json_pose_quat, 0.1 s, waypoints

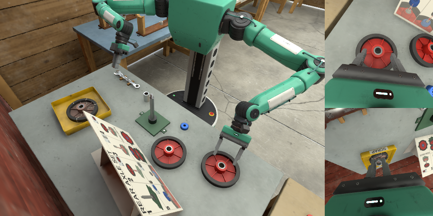R 550 -228 164, 62 10 -78, 12 97 23, 18. L 649 486 67, 70 4 -71, 6 -100 1, 72. Base. Camera 1113 488 764, -56 -39 -73, -59 81 2
{"right": {"position": [0.550, -0.228, 0.164], "rotation": [0.320, 0.097, 0.938, 0.088], "gripper": 0.018}, "left": {"position": [0.649, 0.486, 0.067], "rotation": [0.009, -0.925, -0.030, -0.379], "gripper": 0.072}, "base": [0.000, 0.000, 0.000]}

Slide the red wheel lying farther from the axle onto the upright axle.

{"right": {"position": [0.550, -0.228, 0.163], "rotation": [0.320, 0.097, 0.938, 0.089], "gripper": 0.000}, "left": {"position": [0.664, 0.491, 0.053]}, "base": [0.000, 0.000, 0.001]}
